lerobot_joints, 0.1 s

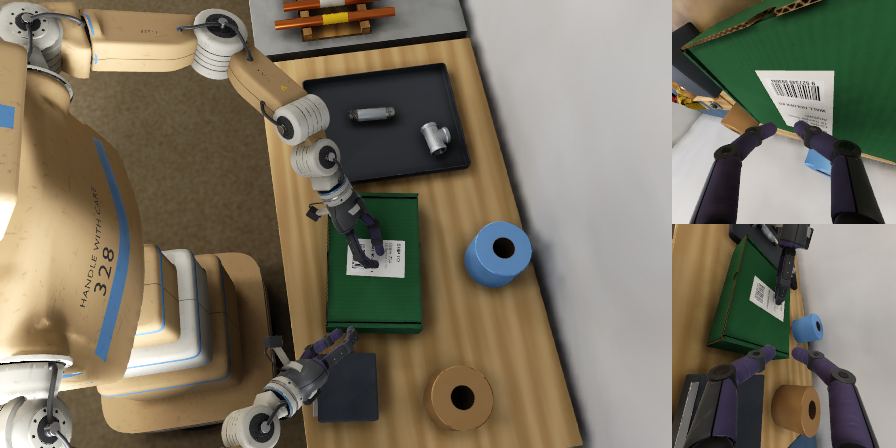R joints 25 58 -41 127 -27 -28 98, 439 -179 173, 67 57 -48, 64 -11 76, 18, tips 0 -18 146, 0 17 146. L joints 67 14 -82 73 -36 -14 19, 529 -28 100, 40 -62 -68, 46 77 -44, 19, tips 0 20 147, 0 -16 147. Torso joints 527. Base. Camera 393 -334 1181, 6 33 -94, 99 -15 1
{"right_j1.pos": 25.0, "right_j2.pos": 58.0, "right_j3.pos": -41.0, "right_j4.pos": 127.1, "right_j5.pos": -27.2, "right_j6.pos": -27.6, "right_j7.pos": 97.8, "right_grip.pos": 14, "right_thumb_x.pos": 0.0, "right_thumb_y.pos": -18.0, "right_thumb_z.pos": 146.2, "right_index_x.pos": 0.0, "right_index_y.pos": 16.8, "right_index_z.pos": 146.1, "left_j1.pos": 67.4, "left_j2.pos": 14.4, "left_j3.pos": -81.6, "left_j4.pos": 73.2, "left_j5.pos": -35.7, "left_j6.pos": -14.2, "left_j7.pos": 19.0, "left_grip.pos": 15, "left_thumb_x.pos": 0.0, "left_thumb_y.pos": 19.6, "left_thumb_z.pos": 146.8, "left_index_x.pos": 0.0, "left_index_y.pos": -16.0, "left_index_z.pos": 146.9, "t1.pos": 527.2, "forward.pos": 0.0, "left.pos": 0.0, "turn_left.pos": 0.0}

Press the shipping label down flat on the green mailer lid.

{"right_j1.pos": 24.9, "right_j2.pos": 58.0, "right_j3.pos": -41.1, "right_j4.pos": 127.0, "right_j5.pos": -27.1, "right_j6.pos": -27.6, "right_j7.pos": 97.7, "right_grip.pos": 14, "right_thumb_x.pos": 0.0, "right_thumb_y.pos": -18.7, "right_thumb_z.pos": 146.3, "right_index_x.pos": 0.0, "right_index_y.pos": 17.8, "right_index_z.pos": 146.2, "left_j1.pos": 69.7, "left_j2.pos": 7.1, "left_j3.pos": -82.2, "left_j4.pos": 55.7, "left_j5.pos": -35.2, "left_j6.pos": -5.3, "left_j7.pos": 14.1, "left_grip.pos": 13, "left_thumb_x.pos": 0.0, "left_thumb_y.pos": 17.2, "left_thumb_z.pos": 146.7, "left_index_x.pos": 0.0, "left_index_y.pos": -16.7, "left_index_z.pos": 146.9, "t1.pos": 527.3, "forward.pos": 0.0, "left.pos": 0.1, "turn_left.pos": 0.0}
